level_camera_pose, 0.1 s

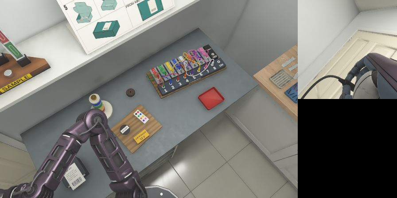R -506 714 -23, -68 72 -10, -72 -69 -10, 0, tips 13 30 89, 16 47 92, 6 38 53, -9 36 47, -18 35 43. Base. Camera 1261, -2 91 42, 100 2 0
R373678244432572490428431490000t500500500i500500500m500500500r500500500l500500500 B500500500

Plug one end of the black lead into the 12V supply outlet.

R374675241428567483435426485000t506523485i506478481
